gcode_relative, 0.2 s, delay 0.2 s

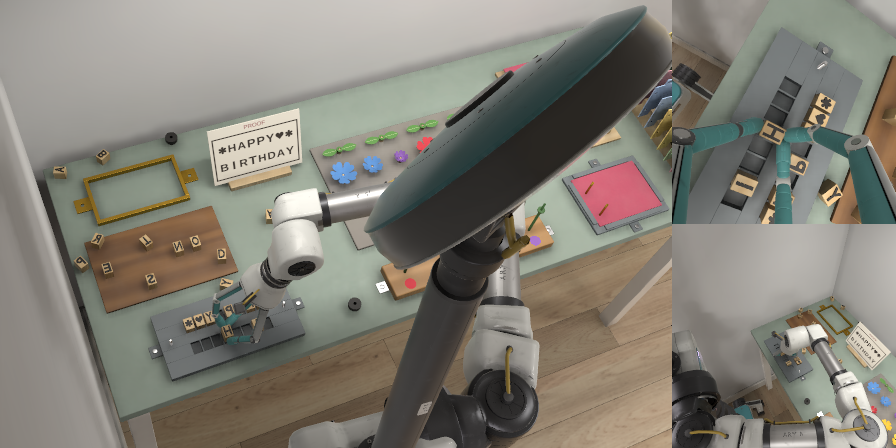R 416 115 41, 4 41 -91, 99 7 7, 17, tips 0 -31 201, 6 2 199, -6 2 200. Base. Camera -229 280 1572, 45 -24 -86, -29 -95 11

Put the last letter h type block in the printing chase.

G91 G1 X0.5 Y0.4 Z-3.5 A-0.1 B-0.2 C0.0 S1.8
